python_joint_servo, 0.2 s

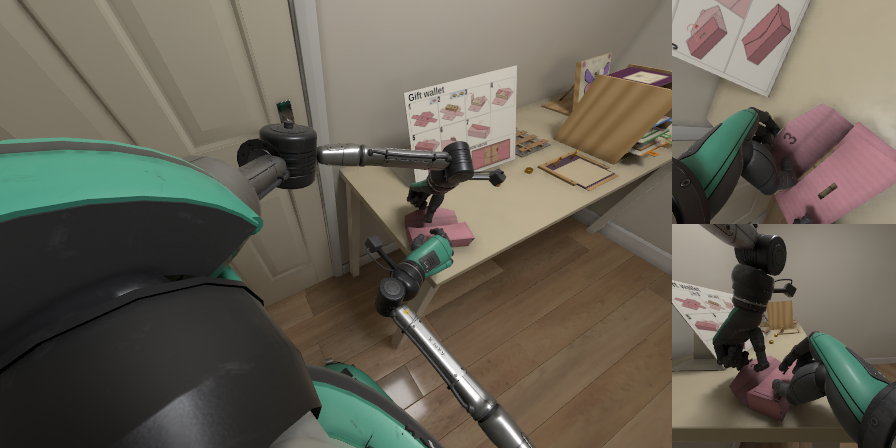R joints 35 -1 -80 80 -55 -77 134, 490 162 53, 74 41 -53, 66 -55 50, 6, tips 16 32 124, 16 62 126, 6 44 75, -9 40 66, -22 39 60. L joints 77 36 -86 79 53 -85 83, 565 212 25, -28 -5 -96, -74 -63 25, 15, tips 17 -26 106, 17 -68 108, 6 -43 74, -10 -40 66, -22 -39 60. Torso joints 264. Base. Head 45 45. Camera 101 57 515, 43 50 -75, 70 -71 -7
right.servo_j([0.619, -0.023, -1.390, 1.401, -0.952, -1.346, 2.338])
right.gripper.move(0.006)
right.move_thumb(0.016, 0.032, 0.124)
right.move_index(0.016, 0.062, 0.126)
right.move_middle(0.006, 0.044, 0.075)
right.move_ring(-0.009, 0.040, 0.066)
right.move_little(-0.022, 0.039, 0.060)
left.servo_j([1.349, 0.630, -1.507, 1.376, 0.931, -1.480, 1.454])
left.gripper.move(0.015)
left.move_thumb(0.017, -0.026, 0.106)
left.move_index(0.017, -0.068, 0.108)
left.move_middle(0.006, -0.043, 0.074)
left.move_ring(-0.010, -0.040, 0.066)
left.move_little(-0.022, -0.039, 0.060)
torso.move(0.264)
base.move(0.000, 0.000, 0.000)
head.move(0.780, 0.782)

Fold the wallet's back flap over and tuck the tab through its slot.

right.servo_j([0.620, -0.025, -1.392, 1.390, -0.951, -1.344, 2.339])
right.gripper.move(0.016)
right.move_thumb(0.010, 0.022, 0.126)
right.move_index(0.015, 0.062, 0.126)
right.move_ring(-0.009, 0.040, 0.067)
right.move_little(-0.021, 0.039, 0.060)
left.servo_j([1.373, 0.625, -1.495, 1.411, 0.946, -1.528, 1.468])
left.move_thumb(0.017, -0.027, 0.106)
left.move_index(0.017, -0.067, 0.108)
left.move_middle(0.006, -0.044, 0.074)
left.move_little(-0.021, -0.039, 0.059)
head.move(0.778, 0.781)
